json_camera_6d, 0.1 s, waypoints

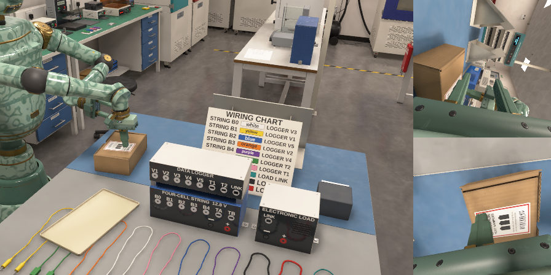R -325 25 1603, 4 89 46, -99 -4 16, 0. L -414 -115 1748, 92 32 -24, 17 -85 -49, 45. Base. Camera 893, 5 -88 -46
{"right": {"position": [-0.325, 0.025, 1.603], "rotation": [-0.160, 0.458, -0.875, -0.986, -0.043, 0.158], "gripper": 0.000}, "left": {"position": [-0.414, -0.115, 1.748], "rotation": [0.360, -0.410, 0.838, 0.171, -0.854, -0.491], "gripper": 0.045}, "base": [0.000, 0.000, 0.000]}

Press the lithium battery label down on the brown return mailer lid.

{"right": {"position": [-0.320, 0.050, 1.623], "rotation": [-0.161, 0.454, -0.876, -0.986, -0.027, 0.167], "gripper": 0.000}, "left": {"position": [-0.414, -0.114, 1.749], "rotation": [0.358, -0.410, 0.839, 0.166, -0.856, -0.489], "gripper": 0.045}, "base": [0.000, 0.000, 0.001]}
